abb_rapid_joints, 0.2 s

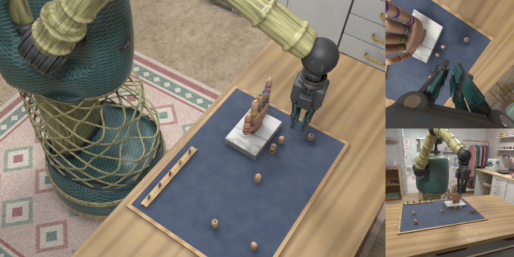R joints 145 -8 1 83 6 -61 91, 834 -129 182, 0 -2 -100, 100 3 -1, 13. Torso joints 466. Camera 911 -982 1168, -26 56 -79, 90 43 1
MoveAbsJ [144.6,-8.3,1.1,83.4,5.6,-61.3,91.1], vmax, fine, tool0;
g_MoveTo 13.0;
Set_torso [466.2];

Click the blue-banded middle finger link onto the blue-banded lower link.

MoveAbsJ [139.7,-9.2,3.7,79.2,3.8,-59.7,88.9], vmax, fine, tool0;
Set_torso [465.0];
